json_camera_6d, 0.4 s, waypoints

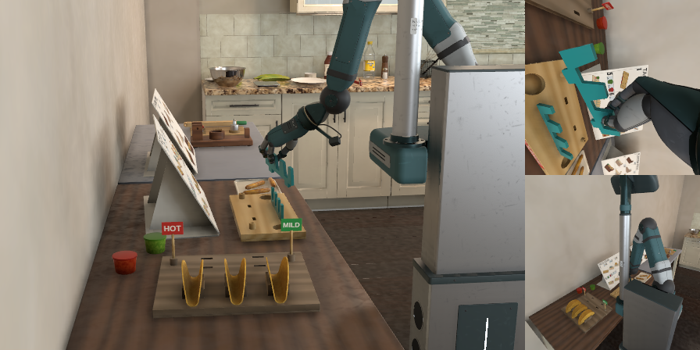R 32 -46 1785, -22 58 79, -94 9 -33, 4, tips 15 36 124, 21 54 126, 4 56 125. Base. Camera 597, -1 -97 -25
{"arm": {"position": [0.032, -0.046, 1.785], "rotation": [0.258, 0.810, -0.527, -0.941, 0.089, -0.326], "gripper": 0.004, "thumb": [0.015, 0.036, 0.124], "index": [0.021, 0.054, 0.126], "middle": [0.004, 0.056, 0.125]}, "base": [0.000, 0.000, 0.000]}

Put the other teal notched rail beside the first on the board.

{"arm": {"position": [-0.027, 0.017, 1.903], "rotation": [0.082, 0.779, -0.622, -0.988, -0.017, -0.151], "gripper": 0.000, "thumb": [0.016, 0.045, 0.122], "index": [0.020, 0.047, 0.124], "middle": [0.004, 0.054, 0.124]}, "base": [0.000, 0.000, 0.000]}
